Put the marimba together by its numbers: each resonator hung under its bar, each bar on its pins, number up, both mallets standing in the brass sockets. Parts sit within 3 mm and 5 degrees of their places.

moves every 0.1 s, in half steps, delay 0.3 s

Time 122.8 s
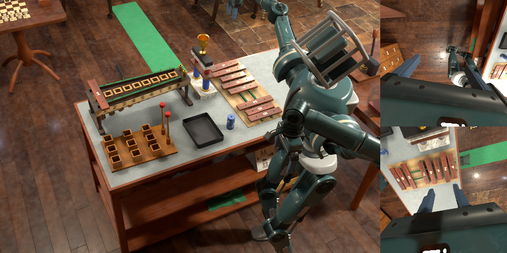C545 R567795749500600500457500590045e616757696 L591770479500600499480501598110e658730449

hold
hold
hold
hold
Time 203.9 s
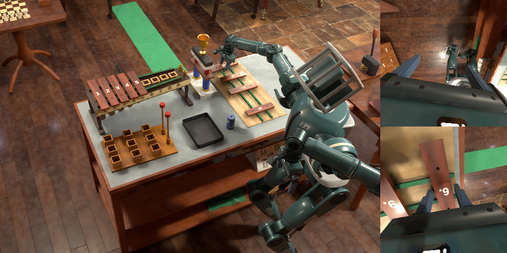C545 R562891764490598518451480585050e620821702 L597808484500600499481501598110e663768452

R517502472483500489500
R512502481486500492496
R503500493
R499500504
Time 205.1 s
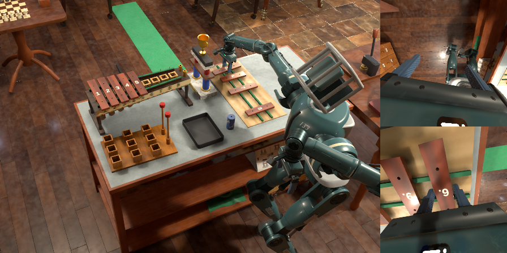C545 R566892757500600500450500587040e614818701 L597808484500600499481501598110e663768452

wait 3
R500478500
R498450499
R500420500
R500400500
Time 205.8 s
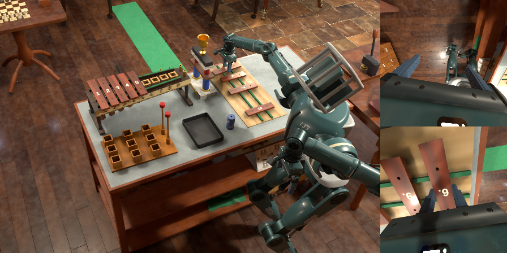C545 R566890757500600500450500587039e615819702 L597808484501600499481501598110e663768452

R502390501
R501386498
R501386498
R500386500499498497500
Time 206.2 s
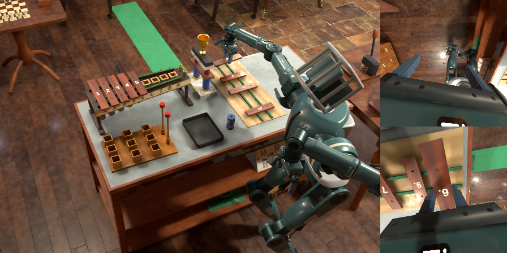C545 R566866757499600500450499587039e618818702 L597808484501600499481501598110e663768452

R498392499
R497404497
R499430497
R498456499
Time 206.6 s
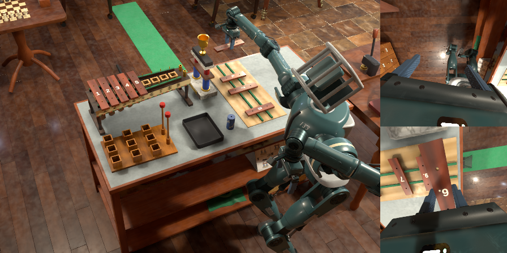C545 R566841757499600500450500586039e610811700 L597808484501600499481501598110e663768452

R500478500
hold
R500500500
hold
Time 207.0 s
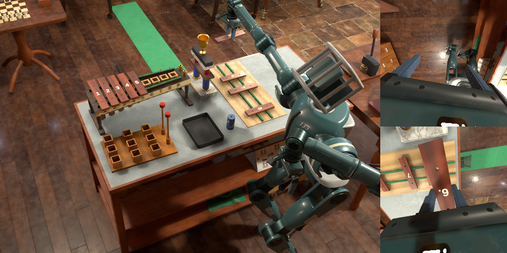C545 R566833757500600500450500586039e604803697 L597808484501600499481501598110e663768452

hold
R500492500e500492500 L500494500e500494500
R500480500e500480500 L500482500e500482500
R498468499e500468500 L500468500e500468500
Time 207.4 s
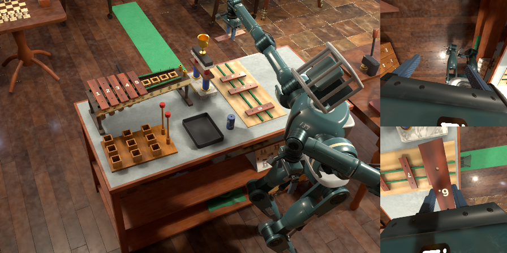C545 R566833757500600500450500586039e604803698 L597808484500600499481501598110e663768452

R500458500e496458499 L500458500e500460500
R500448500e491448495 L500450500e499456502
R500450500e493448495 L500450500e501456503
R500456500e498456499 L501458498e501458503
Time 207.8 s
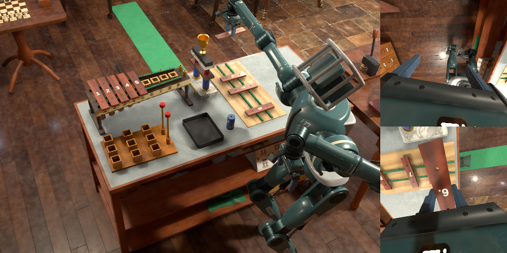C545 R566824757500600500450500586039e604796697 L597800484500600499481501598110e663762453

R499462502e500460500 L501462498e500460500
R500458500e498456499 L500458500e500458500
R500460500e502460501 L500460500e500460500
R500462500e502464501 L500462500e500462500
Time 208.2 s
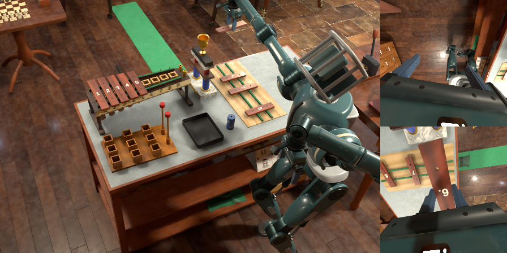C545 R566816757500600500450500586039e603786697 L597791484500600499481501598110e663752453

R500462500e502464501 L500462500e500462500
R500460500e500460500 L500460500e500460500
R500460500e500460500 L500462500e500460500
R500458500e500458500 L500460500e500460500
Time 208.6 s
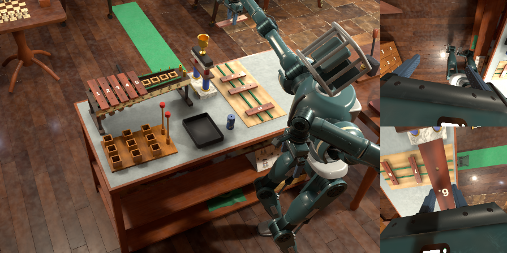C545 R566807757500600500450500586039e603777697 L597782484500600499481501598110e663743453

R500460500e500460500 L500460500e500460500
R500468500e505468504 L500468500e499464497
R500480500e509482505 L500480500e500472496
hold
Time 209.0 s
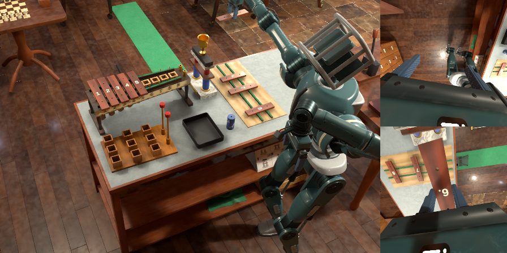C545 R566797757500600500450500586039e603768697 L597772484500600499481501598110e663734453

R500498500
hold
hold
hold
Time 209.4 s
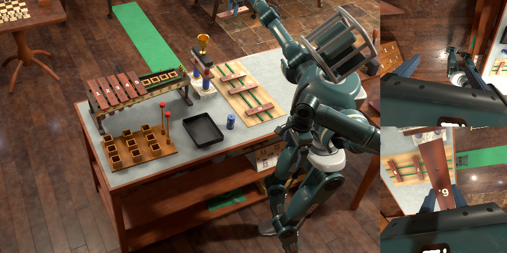C545 R566795757500600500450500586039e604766697 L597771484501600499481501598110e663731452

B501501500
B507505498
B518512496
B530520494
B539526492
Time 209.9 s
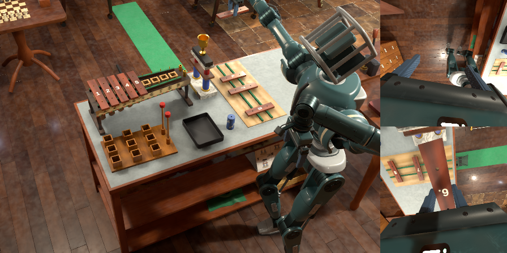C545 R566795757500600500450500586039e603765696 L597770484500600499481501598110e662731451

B544529491
B546530491
B543528491
B537524492
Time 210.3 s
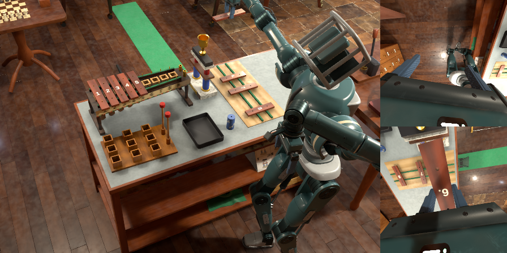C545 R558795747500600500451500587039e593765684 L582771473500600499483501598110e645731438

B529519494
B518512496
B508504498
B509500498
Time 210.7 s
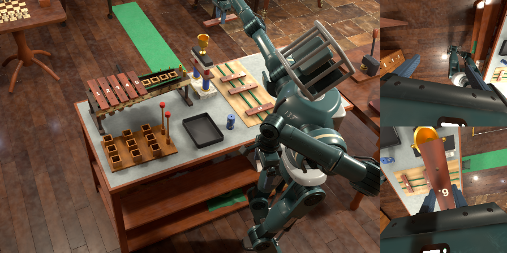C545 R545795733500600500454500589039e581765672 L562771459501600500485501599110e627731424

B521500496
B537501494
B549502493
B555503491
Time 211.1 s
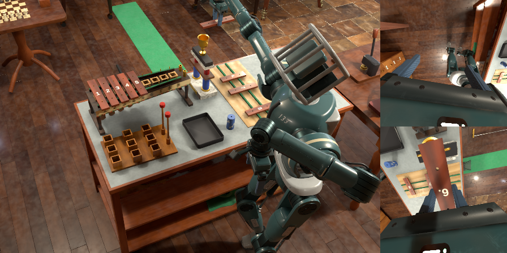C545 R543795733500600500455500589039e576765670 L558770458500600499486501599110e621731422

B556503490
B552502491
B544502493
B532501495
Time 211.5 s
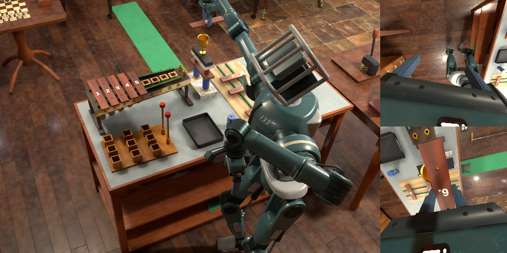C545 R526795730500600500457500590039e557765667 L534771456500600499489501599110e595731418

B517501497
hold
hold
hold
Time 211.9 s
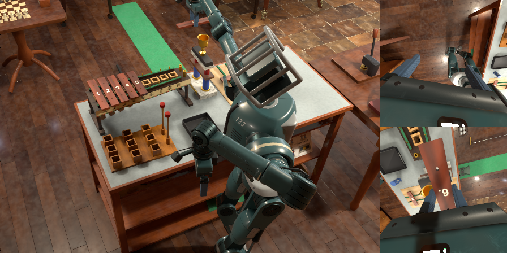C545 R512795729501600500459500591039e544765666 L514771454501600499491501600110e578731416

hold
hold
hold
hold
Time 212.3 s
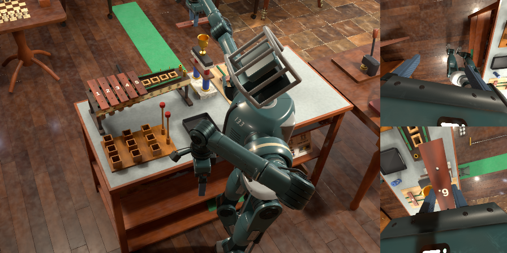C545 R513795729500600500459500591039e544765666 L516770454500600499491501600110e578731416

R489498489500492500500
R474500477500480500500
R457514462500468500500
R444532451499458502500
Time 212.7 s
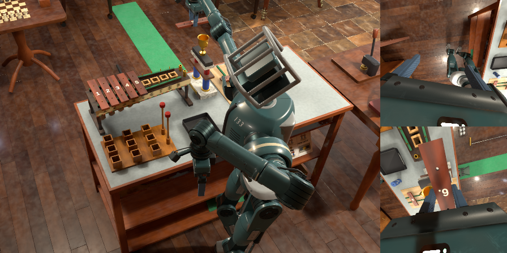C545 R512795729500600500458500591039e545766666 L515770454500600499491501600110e578731416

R438544444499452502500
R434548438499450502500
R432548438499450502500
R434548438497450501500
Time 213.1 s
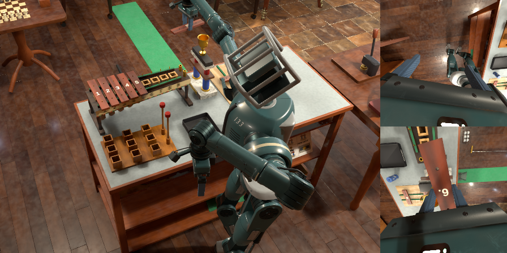C545 R502800720500600501435500576039e549773668 L515771454500600499491501600110e578731416

R433546440497450501500
R431546439499450502500
R431548439499448502500
R431548439500448500500
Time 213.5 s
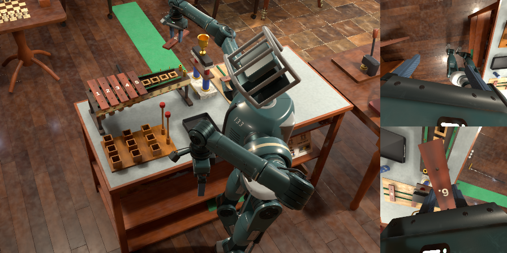C545 R487811706500600500411500546039e548775668 L515771454500600499491501600110e578731416

R430548441500450500500
R432548442501450503500
R435548441501450503500e453498482
R435548441499450502500e447498477
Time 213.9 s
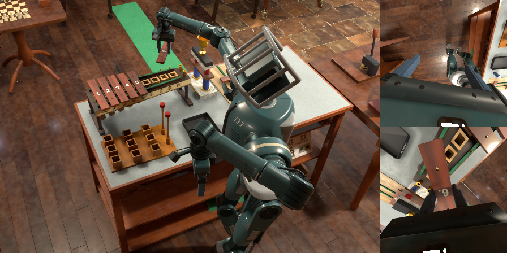C545 R470824691501600500400501503039e540775665 L515771454500600499491501600110e578731416

R442550450499454502500
R454554459500460500500
R474546477500476500500
R491534495500490500500
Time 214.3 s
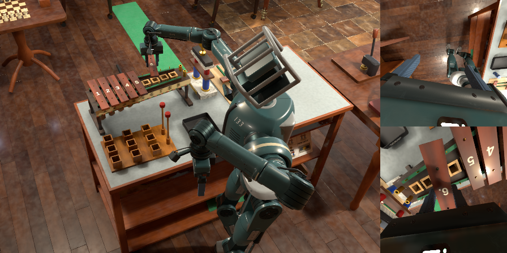C545 R457834680500600500405500470039e529775661 L515771454500600499491501600110e578731416

R500518500
hold
hold
hold
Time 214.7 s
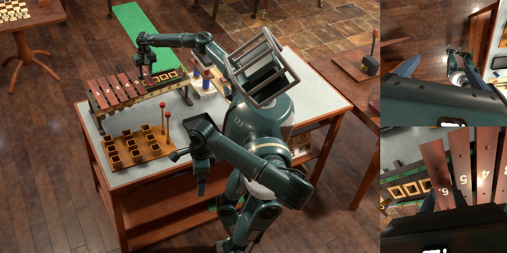C545 R452843676500600500411500455039e525778658 L515770454500600499491501600110e578731416

hold
R500502494
R500506489500498500500
R499508491
R501510498
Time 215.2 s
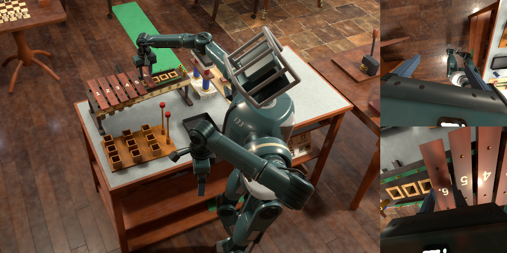C545 R452843675500600500411500455039e525778659 L515771454500600499491501600110e578731416

R500512500
R500512500
R500514500
R500516500
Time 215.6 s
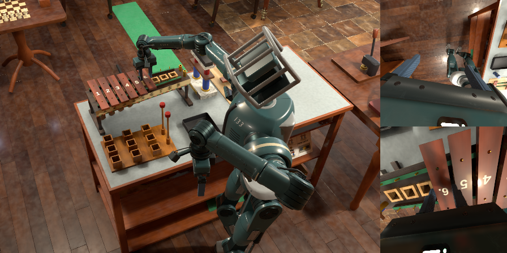C545 R452846674500600500411500454039e525778659 L515771454500600499491501600110e578731416

R500514500
R502510501
hold
hold
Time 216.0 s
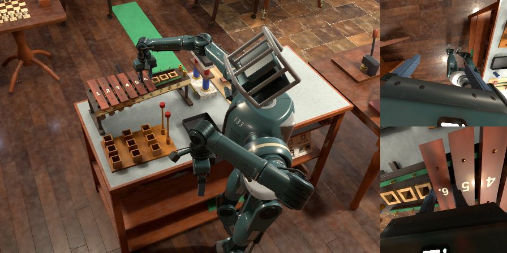C545 R452849674500600500411500454039e524780658 L515771454500600499491501600110e578731416

R500502500500500500510
R499502502500500500503
hold
R498500499
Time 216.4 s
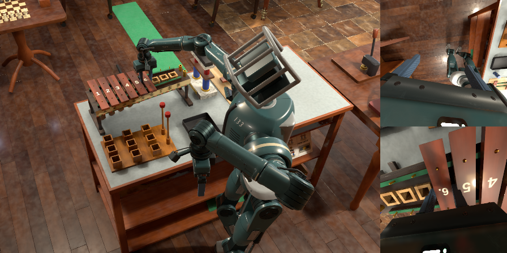C545 R452850674500600500411500454043e524780658 L515771454500600499491501600110e578731416

R500484500
R500458500
R503430499500502500500
R505408498500508500500
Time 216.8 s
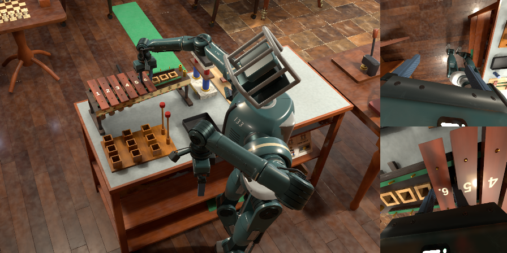C545 R452848674500600500411500454042e524779658 L515771454500600499491501600110e578731416

R519404501500514500508
R540418502500520500500
R568436502500524500500
R593456503499528497500
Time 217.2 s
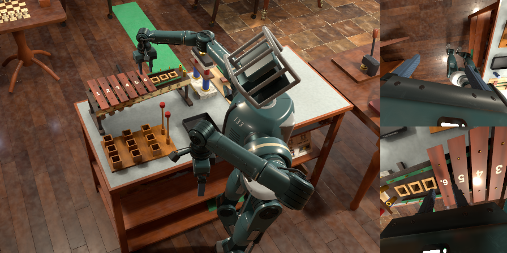C545 R454830674500600500409500460045e528774660 L515771454500600499491501600110e578731416

R610474503499530497500
R621490503500530500500
R627498504500532500500
R630502502499532497500e614542503
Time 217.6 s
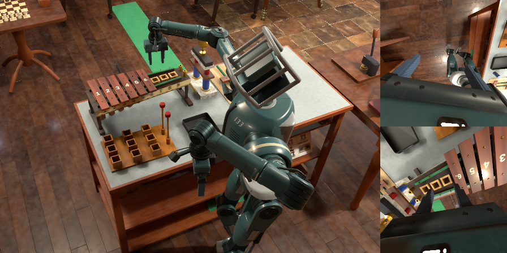C545 R473819675500600500402500479050e547776667 L515771454500600499491501600110e578731416

R629506504497532497500e612540493
R628510508496532499500e620514484
R628514517498532499500e626484473
R626518524501532498500e626460462
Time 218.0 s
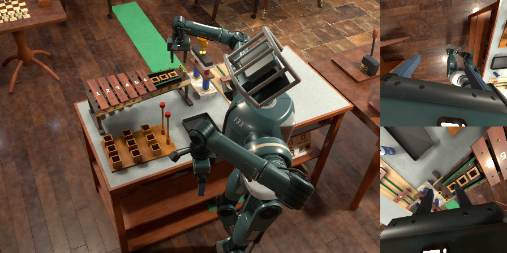C545 R501819675499600500400499504050e574784668 L515770454500600499491501600110e578731416

R620524533501532498500e614460454
R615530542498532499500e596480451
R611540546498532499500e579502451 Le498500499
R606546553500532500500e559512456
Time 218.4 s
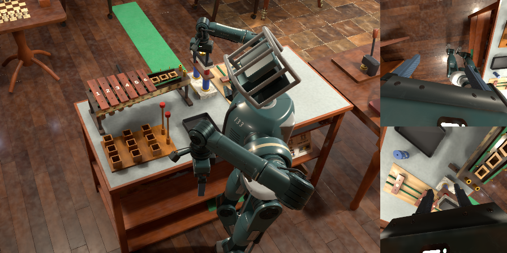C545 R529823680500600501404500529050e601779660 L515770454500600499491501600110e578731416

R605548557500532500500e552512458
R604550559501532498500e539512466
R600550557501532498500e527516474
R596552556500532500500e522520476
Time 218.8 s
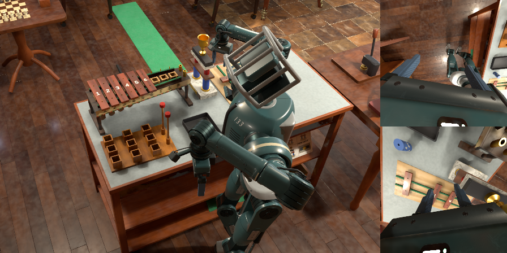C545 R553832692499600500414499551050e616780649 L515771454500600499491501600110e578731416

R590562551500530500500e512524485
R581574546501530498500e506526489
R565588538501530498500e497536497
R547600529500528500500e489522506
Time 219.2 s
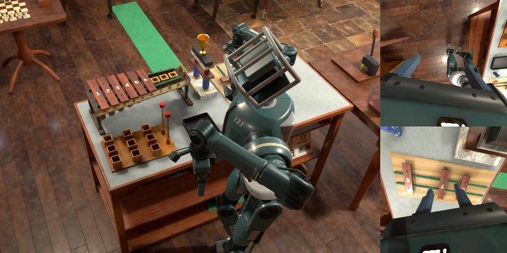C545 R575845704499600499429500571050e621785644 L515770454500600499491501600110e578731416

R527608519500528500500e480498520
R514610509503528499500e472490530
R507594505503524499500e470500527
R501564503503514499500
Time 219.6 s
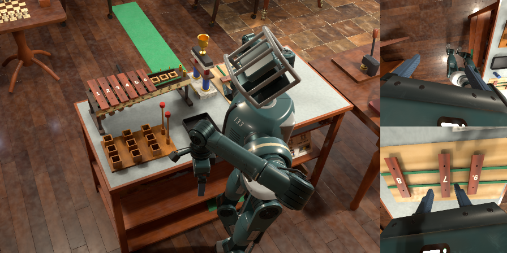C545 R587866710499600499447501585050e618789646 L515771454500600499491501600110e578731416

R497536501
R498514499500500500500
hold
hold
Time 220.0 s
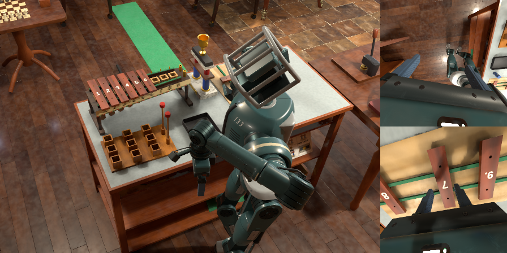C545 R588882711500600500457500590050e613791650 L515770454500600499491501600110e578731416

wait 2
R501520503
R500540504
R499544504
R499536502
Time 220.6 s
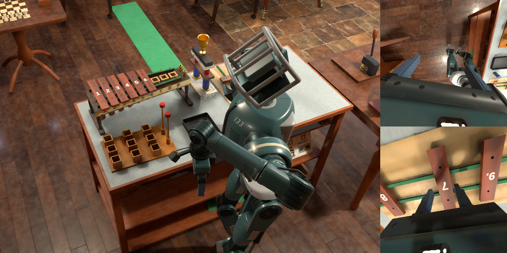C545 R588883711500600500457500590050e613792651 L515771454500600499491501600110e578731416

R500520500
hold
hold
R500500500500500500460
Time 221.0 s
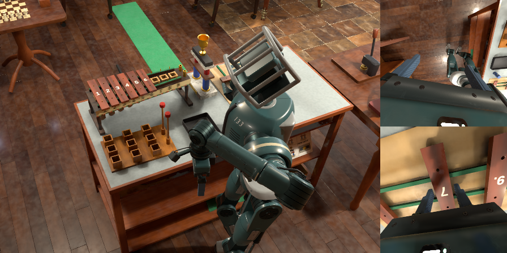C545 R588891712500600500457500590050e609797651 L515771454500600499491501600110e578731416

R500500500500500500460
R500500500500500500460
R500500500500500500460
hold
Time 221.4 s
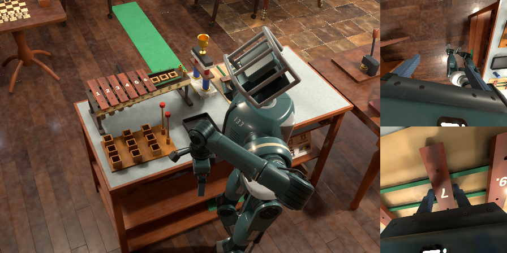C545 R588892712500600500457500590040e609797652 L515771454500600499491501600110e578731416

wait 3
R500472500
R502442501
R503410499500490500500e530448488
R501388498499480502500
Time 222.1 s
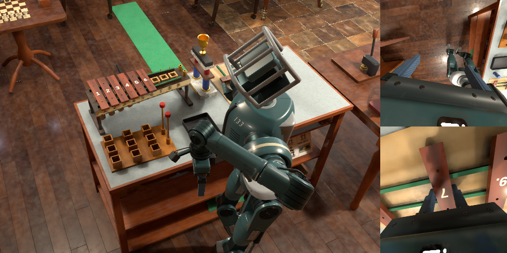C545 R587887712500600500457500590039e610795651 L515770455500600499491501600110e578731416

R502376501499476502500
R501374503500476500500
R500374500500474500500e516438485
R498376499499474502500e512446485
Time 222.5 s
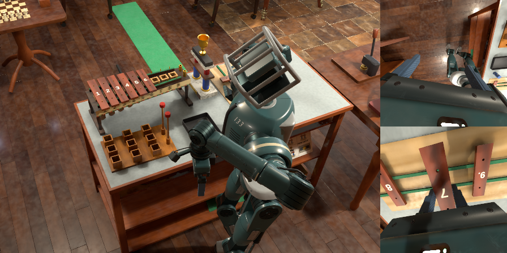C545 R588866712500600500446500584039e617781648 L515771454500600499491501600110e578731416

R496378500499474502500e507452488
R489380500498474499500e498452493
R470388499498476499500
R448400502500476500500
